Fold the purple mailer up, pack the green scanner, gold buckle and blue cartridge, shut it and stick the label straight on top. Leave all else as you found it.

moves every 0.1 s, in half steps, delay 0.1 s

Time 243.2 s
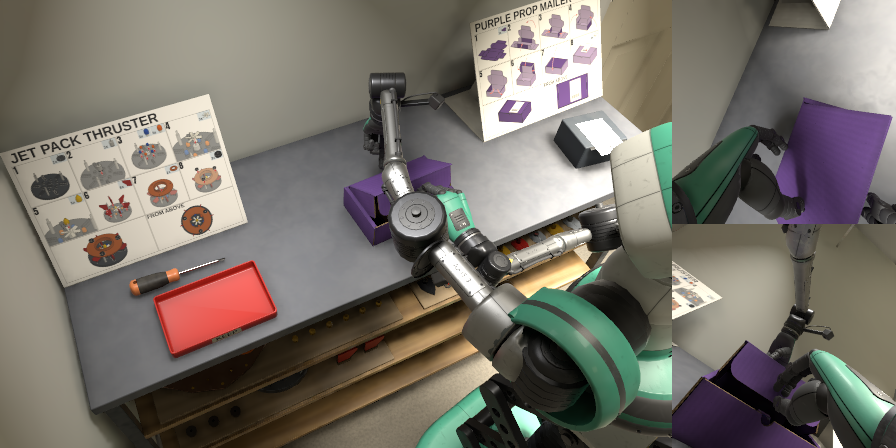C552 R546733445458553574474415546004t515537624i524556626m507557626r490541565l479539559e648743437 L529733469495585448493447415069t515496624i524412625m506411625r490459566l478461560e535685392

R498520508492500496500 L498522490508504498500
R498524504492500494500m500499500 L496522488512504498500
R498520504492502494500m500498499 L498522488514502498500i502491499
R498510504492502496500 L500522490514502498500
R498500506494500496500i500503500 L500522490512502498500i501492499
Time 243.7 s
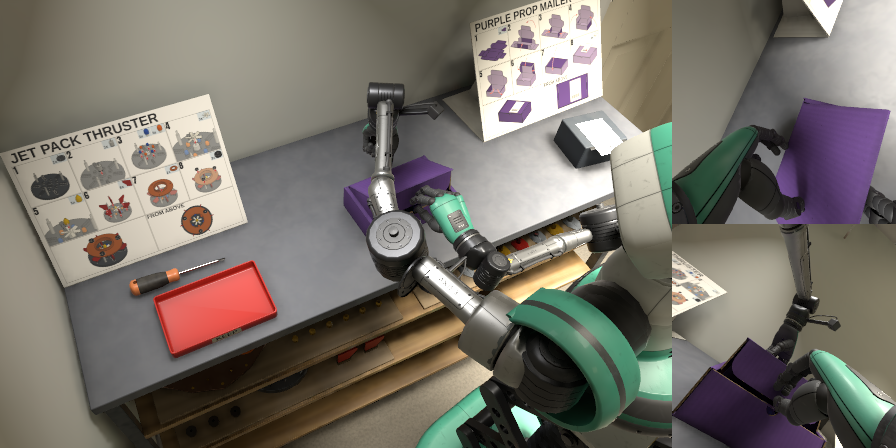C552 R546737445460558571472419551005t515537624i524557626m507557626r490541566l479539559e648744436 L528734468496592461491461408070t515496624i525410626m506411625r490459566l478461560e523691381

R500498504496500496500i501503500 L500520492512500498500
R500496504496500498500 L500518494512500498500i500497500
R500498502m500503501 L498518494512500498500t499500500i500498500
R500498500i501506502m500504501 L498518494512500498500t499500500i500500499
Lt499496500i499500500m500501500
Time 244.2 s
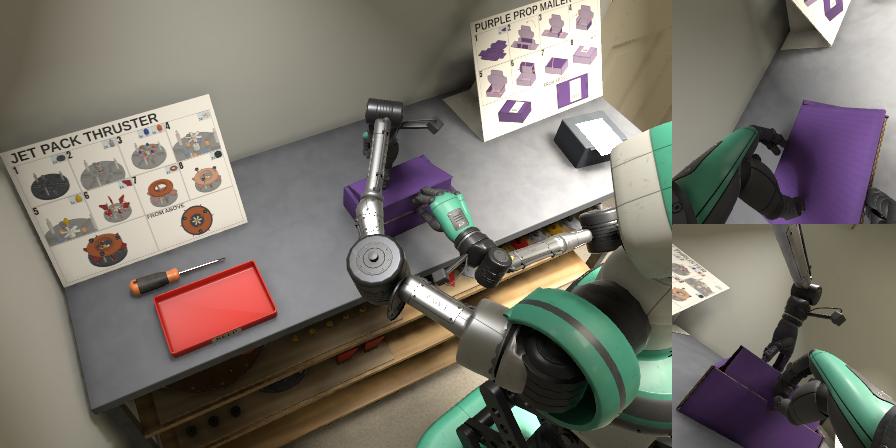C552 R547737445461561569470421554002t515537624i524555624m506554624r490541566l479539559e648744436 L528736467497596473490473404072t516496624i525406626m506411625r490459566l478461560e517695374

Ri501506502m500503501 L498514496t499491501i499503501m500504500r500500498l500499498
Ri501506502m500503502 Lt500489500i499506501r500500497l501500497
Lt500491500i499505500r500500497l501499497
R500498500i501506502 L498514500m500502500r500500497l501499497
R508486484494500498500 L496516502504500500500t500496500i500504501m501500500r500500497e494502492
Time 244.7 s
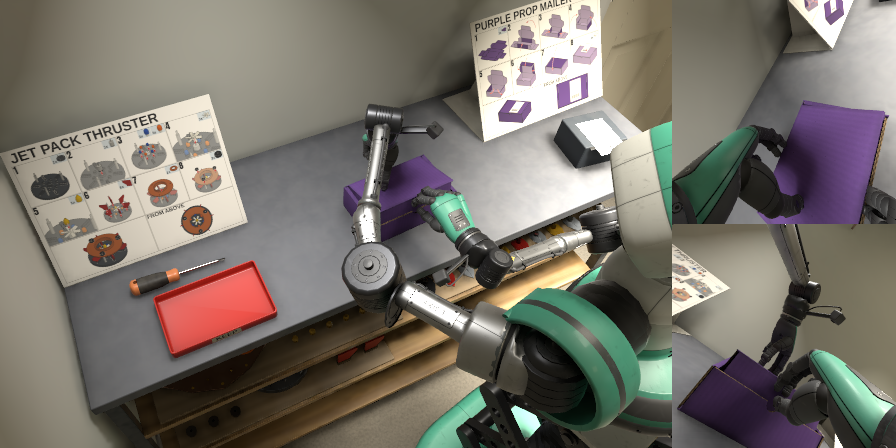C552 R547737444461561569470421554004t515537624i524556625m506556625r490541566l479539559e648744436 L528736467498597475490475404067t515492624i524406625m506415625r490459563l479460557e516695373

R518470464488500494500 L494516502510500500500t500498500i500503501m500499500r500500497l500500498
R522448458482500488500i500499499m500499499e474502486 L494518498514500500500i500500501m500498500r500499499l500500499
R520438464478500486500i499496499m500498499e460496486 L494520494520500498500t500502500i499501500m500497500
R510458480484500490500i499496499 L494522492522500498500r500500502l500500501
L494520494522500498500t499502500l500500502
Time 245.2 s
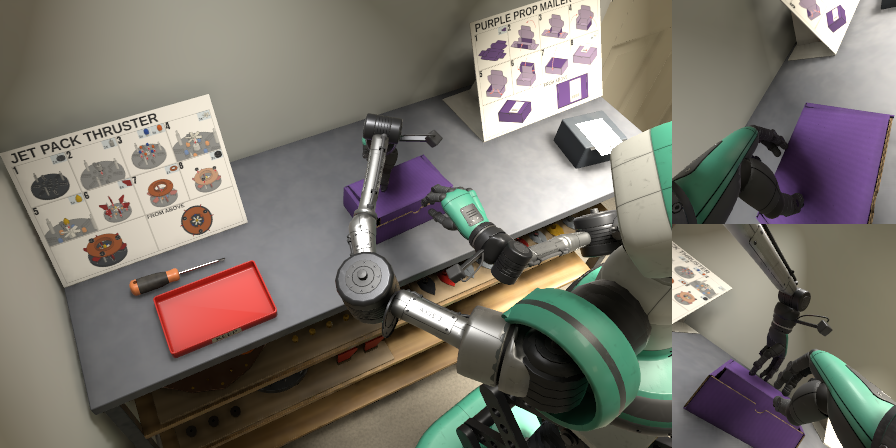C552 R552726435466573559464432564005t515537624i524558626m506557625r490541566l479539559e642744433 L528738467499599489489489401065t516492624i524410626m506413625r490459560l479460554e512698365

L496518496518498498500m500499500r500500502
Ri500499500 L496514496514498498500i499500500r500500502l500501502
L496510496508500500500t499501500
Lt498502500m500499500r500500502l500500502
Lt497503500r500500502
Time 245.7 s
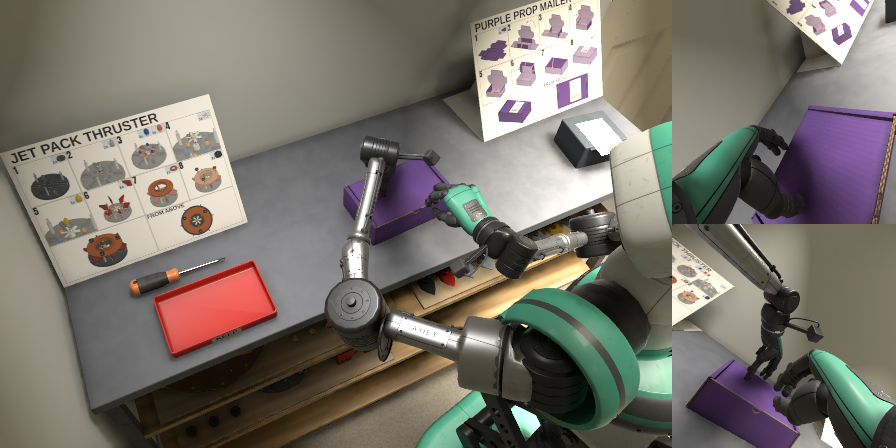C552 R552725435467574558463433564004t515537624i523556626m506556625r490541566l479539559e642744433 L528739467500600503490503401067t517493624i524410626m506412625r490459563l478461557e510701359

Ll501500502
Lt497504500r500500502
Lt496504500r500501501
R498500502
hold
Lt495505499
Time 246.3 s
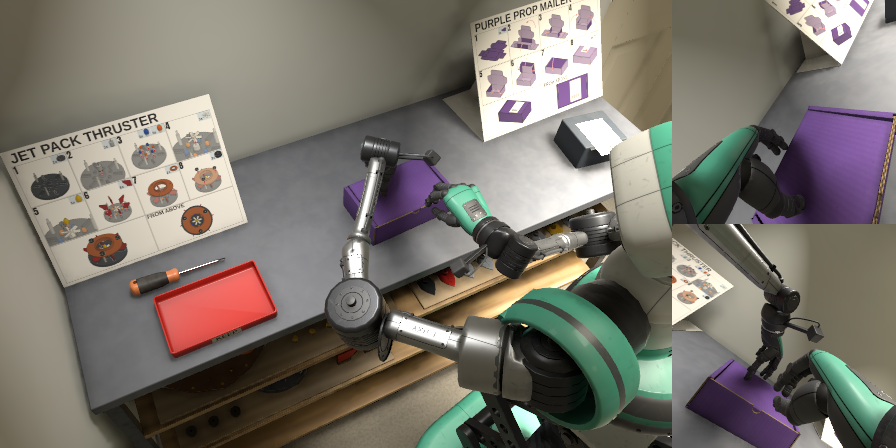C552 R552725435467574558463433564004t515537624i523556626m506556625r490541566l479539559e642744433 L528739467500600502490502401068t517494625i524410626m506411625r490460566l479461559e510701360

hold
R498500500
hold
R500480506502496496500t500494500i500506500m500506500 L494488496502506500500t499495500i500503499m500505500
R506446514504488490500t500491500i500509500m500509500 L488446494502518498500t500494500
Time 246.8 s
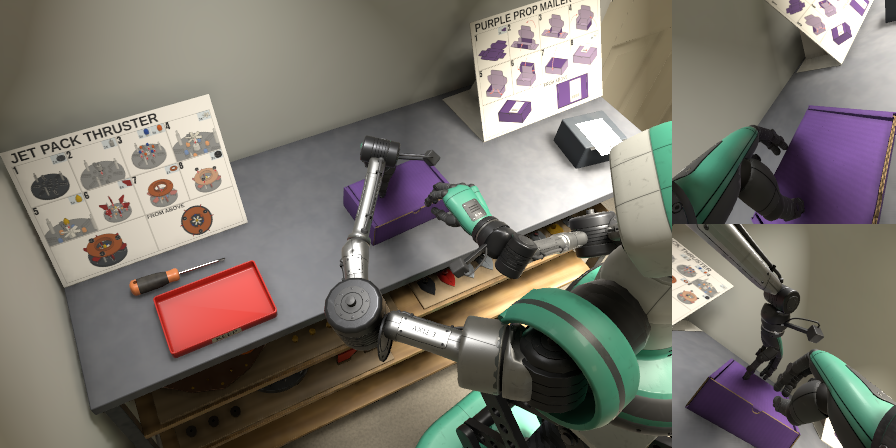C552 R552724436468574559462433564007t515536624i523557626m506558625r490541566l479539559e641744433 L528739467500600502488502401069t513496624i523411626m506412625r490460566l479461559e510701359

R512440524508476482500 L484420492504532494500t502494500i500504500m500505500
R520464532512466474500 L480430490504546492500t501495500i500506500m500505500
R524486540516460470500e566472560 L476452490502554490500t501495500m500505500
R524496542516458468500e576466563 L474460490502558490500t500495500i500505500m500505500
R522500542516456468500 L474462490504558490500t500495500i500505500m500505500
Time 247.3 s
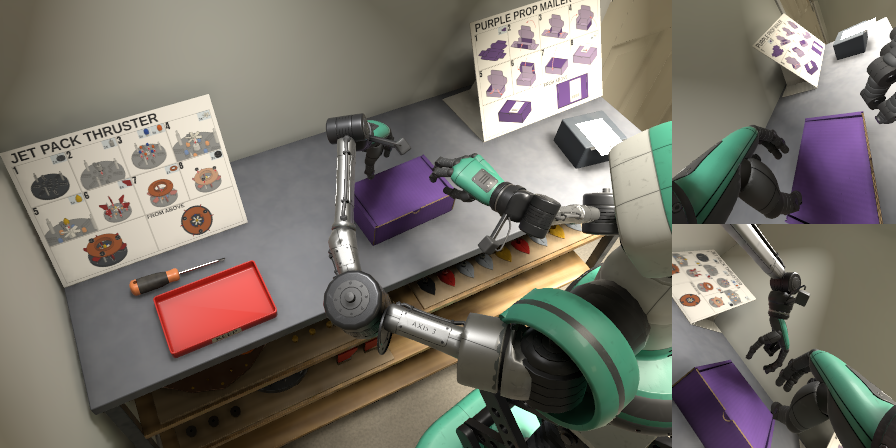C552 R557715445468576557430440539022t515528624i523565626m506565625r490541566l479539559e652737446 L522722464509600503449507414052t515487624i523419625m506421625r490460566l479461559e511696363

R522502538516456468500 L472464490504556490500t500496500i500505500m500505500
R522500538516458468500 L480472492502544494500t500496500i500505500m500505500
R522500540514458468500 L492486494500522498500t500496500i500504500m500505500
R522500540514458468500 Li500504500m500505500
R522500538514458468500 L500500500500500500500t500496500i500504500m500505500
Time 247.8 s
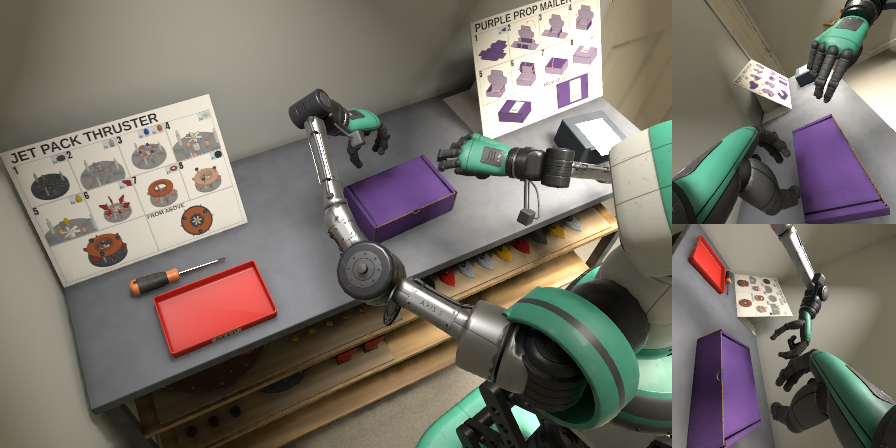C552 R563716456468577555407463498022t515528624i523565626m506565625r490541566l479539559e672723458 L518716462516599501426512434038t515481624i523427625m506429625r490460566l479461559e515691372

R522500540514458468500 Li500504500m500505500
R522500540514458468500 Lt500496500i500504500m500505500
R522502540514458468500 Lt500496500i500504500m500505500
R522502540514458468500 Lt500496500i500504500m500505500
R518500530512468476500 Lt500496500i500504500m500505500
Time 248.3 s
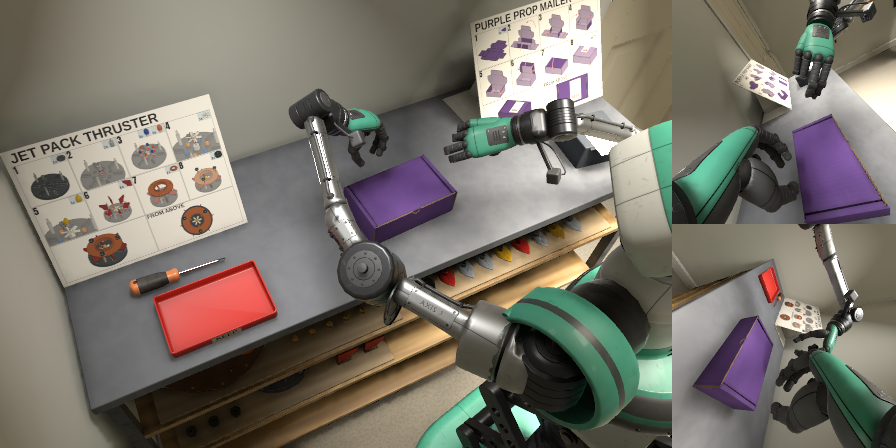C552 R569716467470579554410494458022t515528624i523565626m506565625r490541566l479539559e681709463 L518716463516599501426512434025t515475624i523433625m506437625r490460566l479461559e515691372

R508500514506484488500 Lt500496500i500504500m500505500
R502500502 Lt500496500i500504500m500505500
Lt500496500i500504500m500505500
Lt500496500i500504500m500505500
Lt500496500i500505500m500505500
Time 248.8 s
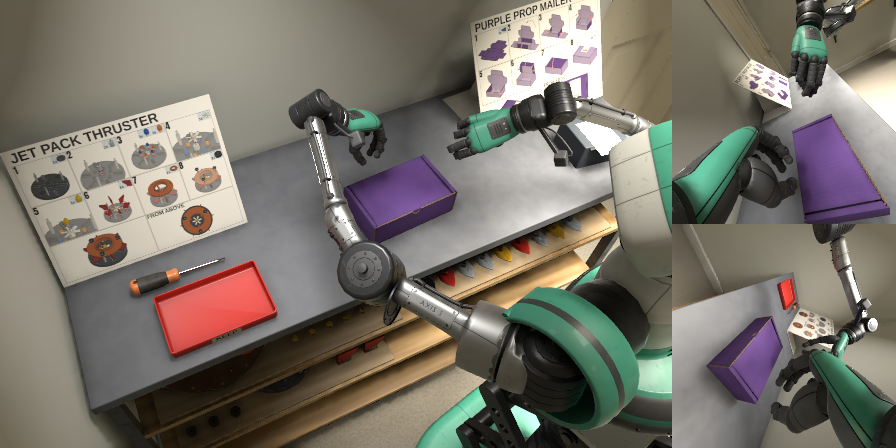C552 R570716469470579554413500451022t515528624i523565626m506565625r490541566l479539559e681708464 L518716463516599501426512434012t515469624i523439625m506445626r490460566l479461559e515691372

Lt500496500i500505500m500505500
R502500498 Lt500496500i500505500
Lt500496500i500505500
Lt500496500i500505500
Lt500496500i500504500
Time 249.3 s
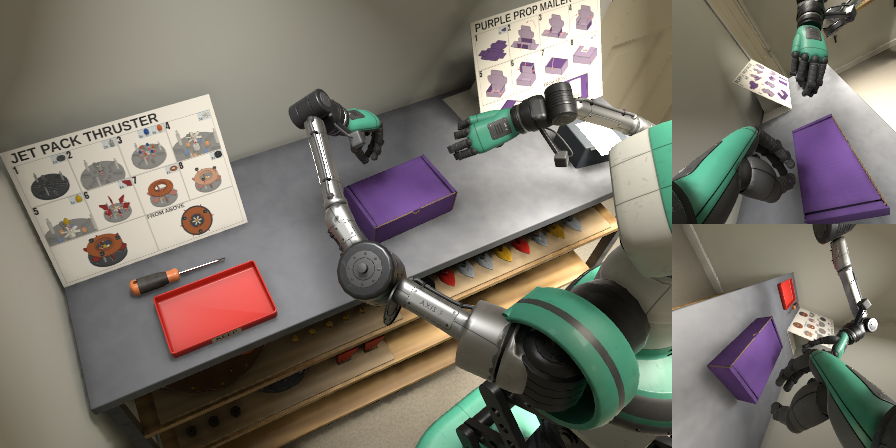C552 R570716468470579554413500451022t515528624i523565626m506565625r490541566l479539559e681708464 L518716463516599501426512434000t515463624i524447626m506450626r490460566l479461559e515691372

Lt500496500
Lt500496500 B499501499
Lt500498500i500501500 B495505492
Lt500495499i499503499m500502499r500500499l500500499 B489514478
Lt500491497i499506498m500505498r500500497l500500498 B481524463
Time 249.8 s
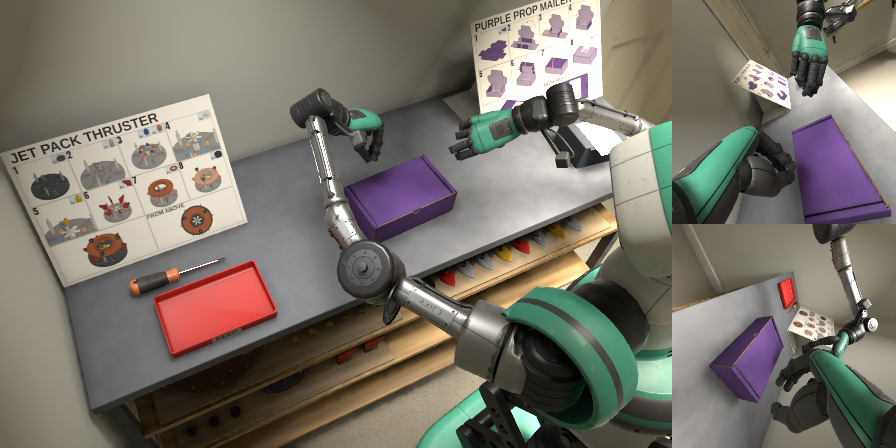C552 R573716468472579554411500454022t515528624i523565626m506565625r490541566l479539559e684708459 L521717464516599500424512436000t515460625i524449626m506450626r490460566l479461559e515691372

Lt501488496i498506498m499506497l500500497 B476531452
Lt500497499i500502499m500501499r500500497 B473534448
Lt500498499i500501499r500500497l500500498 B474534449
Lr499499498l500499498 B477529455
L498502504r499499500l500499500 B483521465
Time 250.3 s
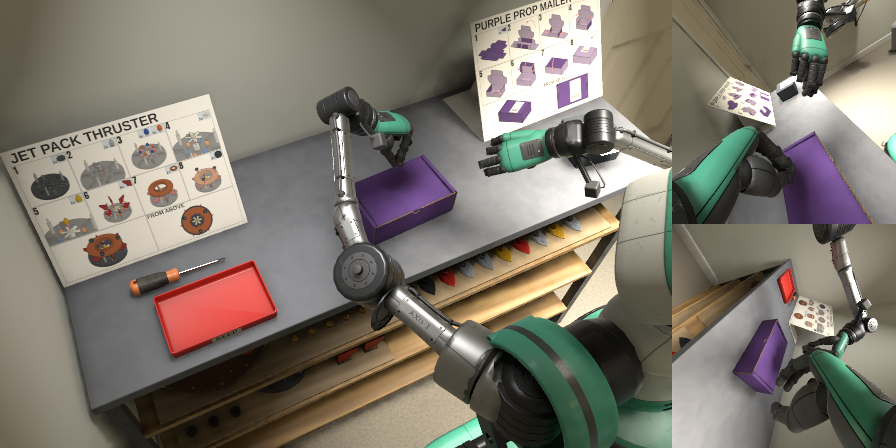C552 R587715453482578559404500471022t515528624i523565626m506565625r490541566l479539559e695708426 L535716458515599498414512451000t515460624i523452625m507450625r490460561l479460555e514691371

B491512481
Lt500495499
hold
Li500499500
Lt501496499
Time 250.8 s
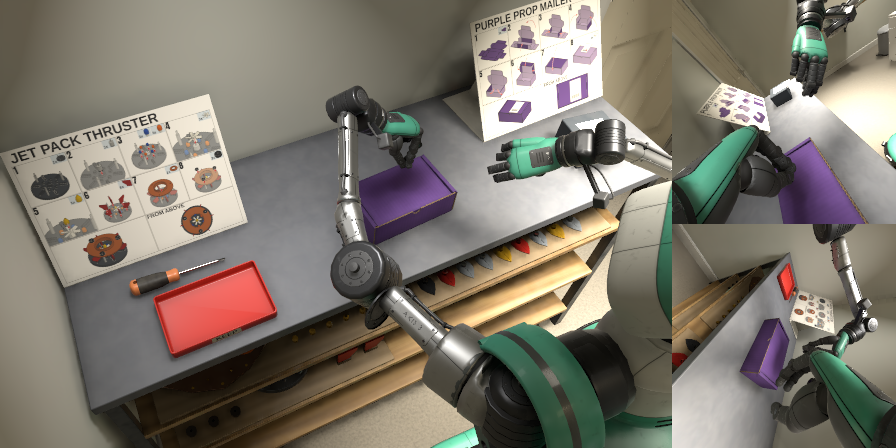C552 R590716452484579559403500474022t515528624i523565626m506565625r490541566l479539559e697708420 L538717459515599497412512454000t515460625i523452625m507450625r490459562l478460556e513691372

Lt500497499i500498500r500500501l501501501
hold
hold
hold
Lt500496498
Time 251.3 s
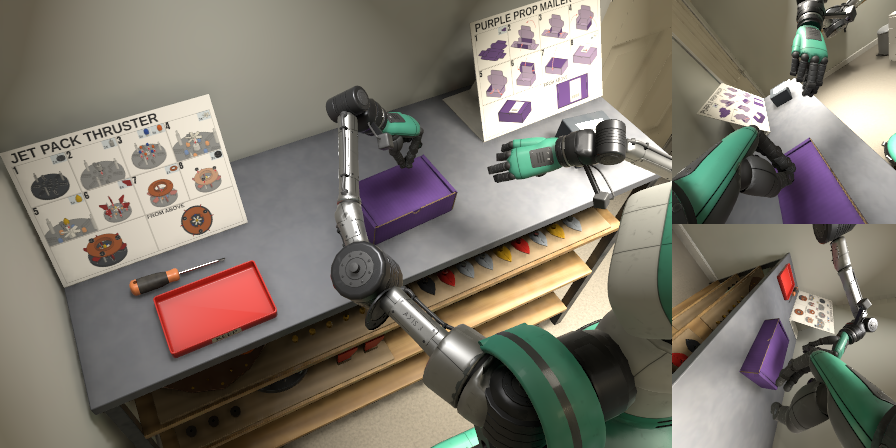C552 R590716451484579560403500474022t515528624i523565626m506565625r490541566l479539559e697708420 L538716458515599497412512454000t515460625i523452625m507450625r490460563l479461557e513691371

hold
Lt500495498i501499500r500500499l500500499
R506500500502498498500 L494498500500498500500
R540504508514490486500 L462498508500486500500r500499498l500499499
R576510515526482472500 L430498514500474500500l500499499
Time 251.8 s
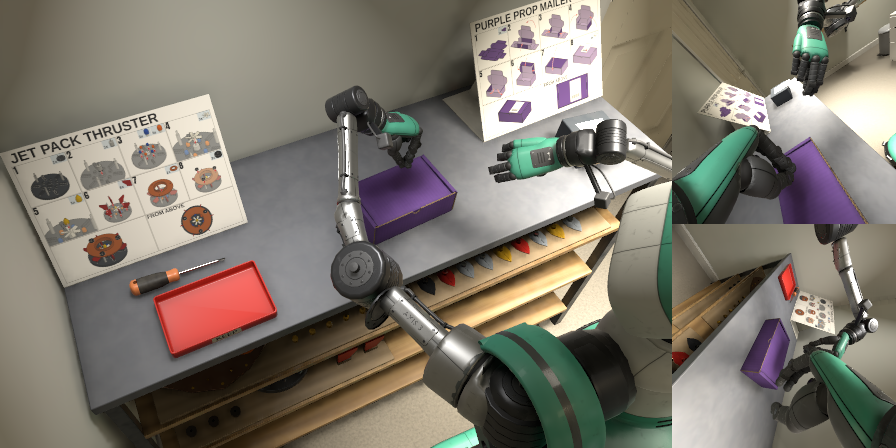C552 R593716452485577563404505471022t515528624i523565626m506565625r490541566l479539559e699706419 L534716459515599497414512450000t515460624i524452625m507450625r490459562l479460556e513691371

R592512517530480466500 L414498515500468500500
R594512517530478464500 L418498515500470500500
R594514517530478464500 L448500510500480500500
R594514519530478464500
R594514519530478464500
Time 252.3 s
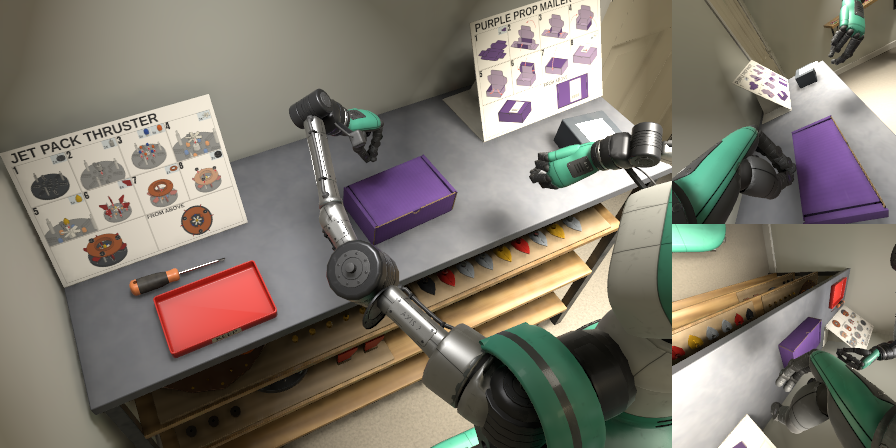C552 R619719458492559580420545460022t515528624i523565626m506565625r490541566l479539559e718695407 L518716462516599500426512433000t515460624i524452625m507450625r490459561l478459555e512689370

R594514519532478464500
R594514519532478464500
R594512519530478464500
R594514519530478464500
R596516519530480464500 L500498500
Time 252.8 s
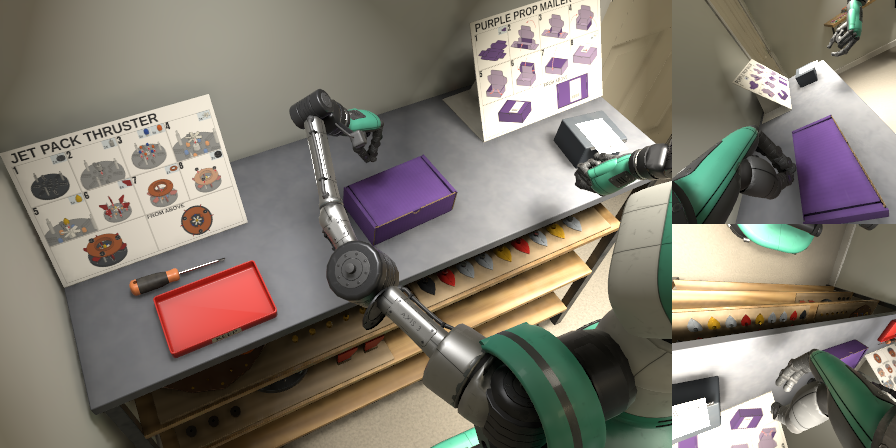C552 R645722463490536593449578464022t515528624i523565626m506565625r490541566l479539559e731675386 L519716462516599500426512434000t515460624i524452625m507450625r490459561l478459555e511689370

R596514519530478464500e513432424
R596514521530478466500e506442430
R588520523532478466500e500458448
R576528523532478464500e500476468
R552548526530480464500e504514500
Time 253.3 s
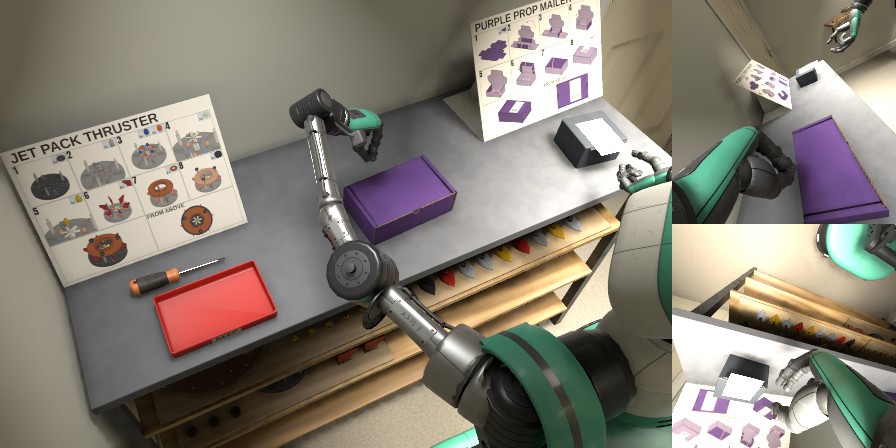C552 R668727469478512597484597484022t515528624i523565626m506565625r490541566l479539559e732662371 L519716462516599501426512434000t515460624i524452625m507450625r490459561l478459555e512689370

R528560528528480468500e508542522
R508544518518488480500
hold
hold
hold
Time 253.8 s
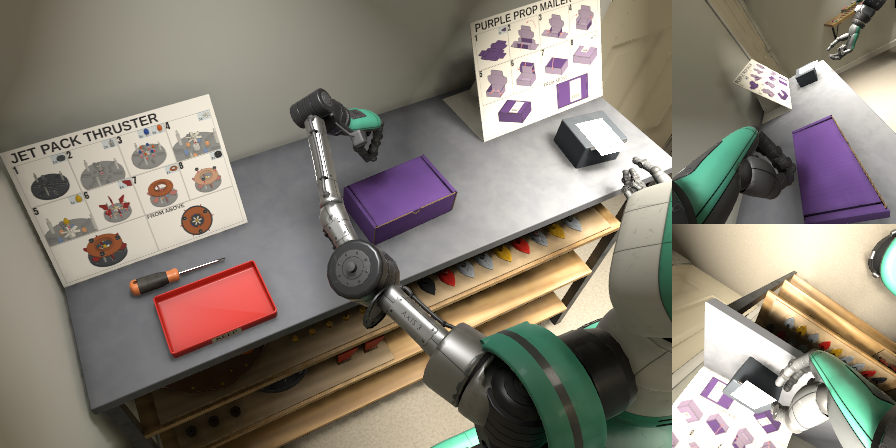C552 R672735473470503595501600497022t515528624i523565626m506565625r490541566l479539559e733668374 L519716462516599500426512434000t515460624i524452625m507450625r490459561l478459555e512688370

hold
hold
R500514536 Lt500496499
R498526568500502500500
R491524572
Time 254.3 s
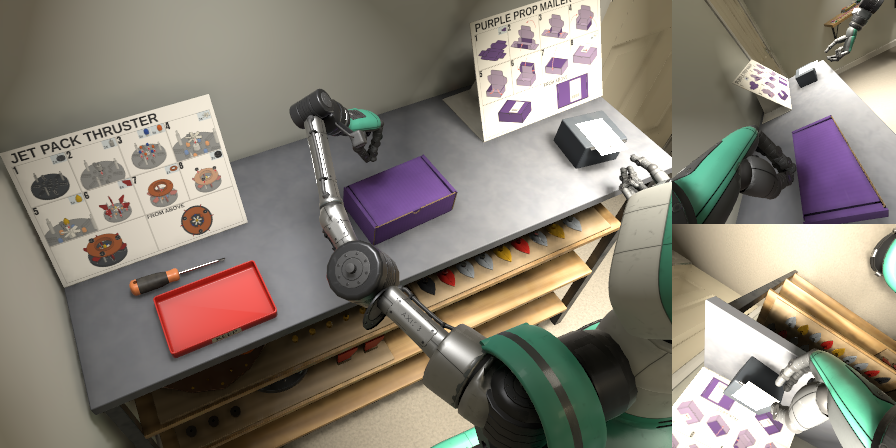C552 R671738480470503595501600497022t515528624i523565626m506565625r490541566l479539559e732672380 L519716462516599501426512434000t515460624i524452625m507450625r490459561l478459555e512688370

R490514560
R490506546
R490502536
R494498520
R498498508
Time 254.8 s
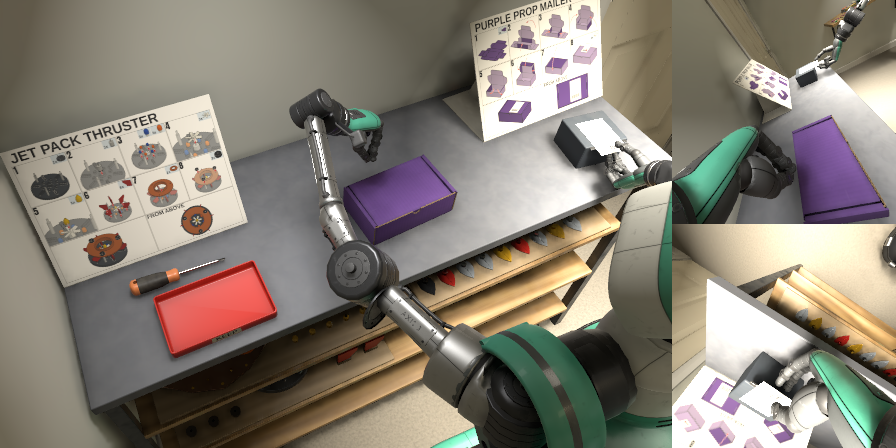C552 R669740492471504596501600496022t515528624i523565626m506565625r490541566l479539559e730680388 L519716462516599500426512434000t514460624i524452625m507450625r490459561l478459555e512688370

hold
Rt500502500i500497500m500497500
Rt500505500i500494500m500495500
Ri500494500m500495500
Rt500504500i500494500m500495500
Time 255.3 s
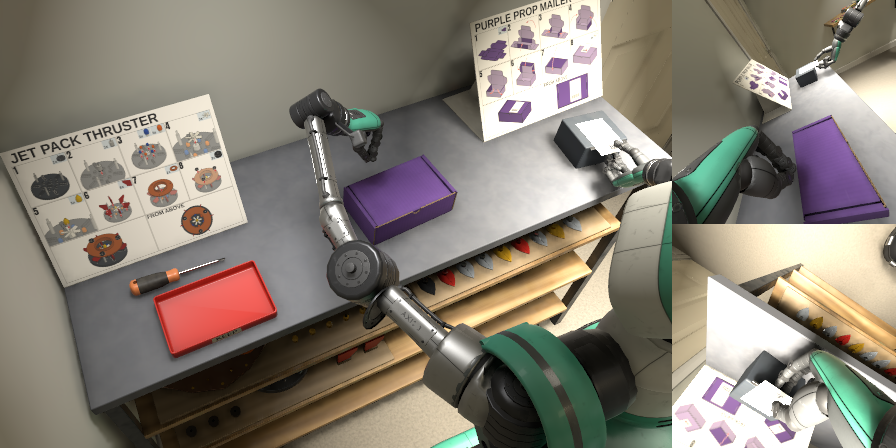C552 R669740492471504596501600496013t515532624i524560626m506561625r490541566l479539559e730680389 L519716462516599500426512434000t514460624i524452625m507450625r490459561l478459555e512688370

Rt500504500i500494500m500495500
Ri500494500m500495500
Rt500504500i500494499m500495499
Rt500504500m500495500
Rt500504500m500496500
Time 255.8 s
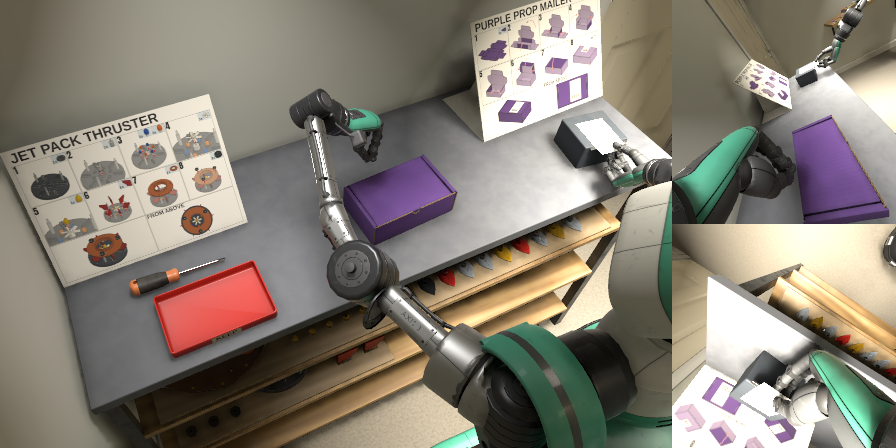C552 R669740492471504596501600496000t515537624i524552625m506553625r490541566l479539559e730680389 L519716462516599500426512434000t514460624i524452625m507450625r490459561l478459555e512688370

Ri500500501
Rt500506498i499497499m500498498
Rt501513495i498493497m499495496r500500497l500500497
Rt502519492i497491495m499491494
R500496498t502517493m499492496r500500497l501500497
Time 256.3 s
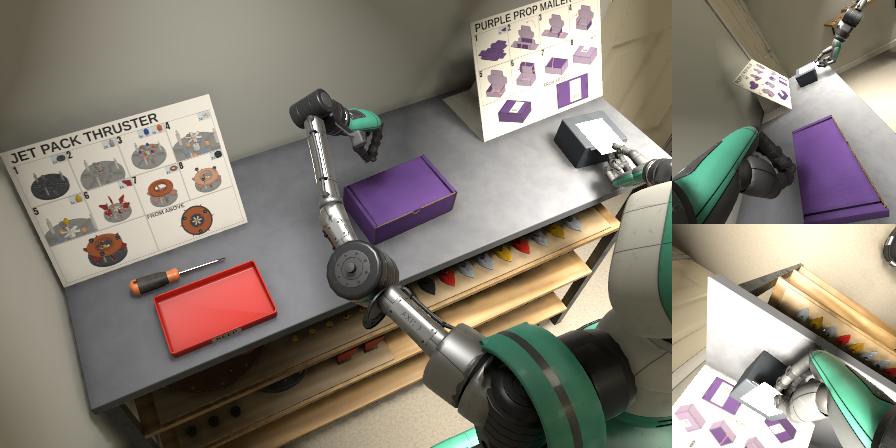C552 R669740492471504596501600496000t515540624i523551625m506551624r491541563l479539557e730680389 L519716462516599500426512434000t514460624i524452625m507450625r490459561l478459555e512688370

R500476498t502517493i498490496m499491496r499500497l501501498
R500454496l501501498
R502436492r500500497l500500498
R500428486l500500498
R478434480r500501497l500500498
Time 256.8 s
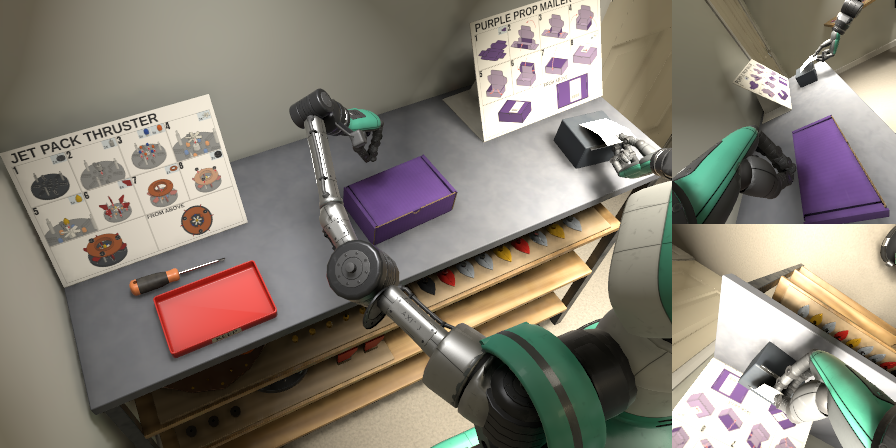C552 R669727491471504596501600496000t515540624i524550625m505551625r490541559l479540554e731675385 L519716462516599500426512434000t514460624i524452625m507450625r490459561l478459555e512688370

R450446476498498498500
R422470471498496498500r500501498l500501498
R404492467496494500500
R396502467496494500500
R396504467498496498500r499501499l500501499
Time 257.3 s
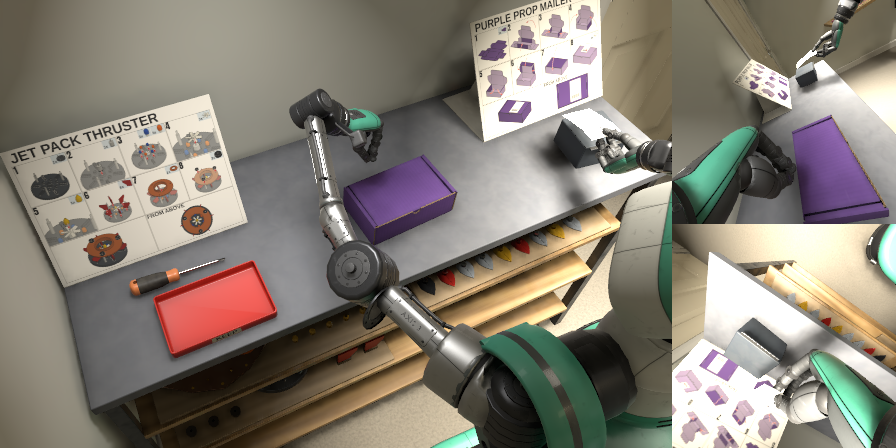C552 R648721483467507594502600493000t515540624i524550625m505551625r490542557l478541551e728682393 L519716462516599500426512434000t514460624i524452625m507450625r490459561l478459555e512688370

R396504467498496498500
R394502467496494498500e446566570
R396502467496494500500
R396502467496496500500
R396504467496496498500
